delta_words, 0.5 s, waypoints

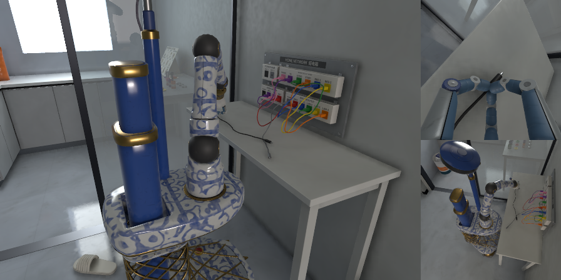R 23 417 1373, -8 79 61, 80 -31 51, 2, tips 0 -10 133, 5 3 130, -9 6 133. Base. Camera 443, 0 39 92, 100 1 0

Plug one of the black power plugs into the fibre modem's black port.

R up 7 close 2t500505496i496497498m508494494 B500500500
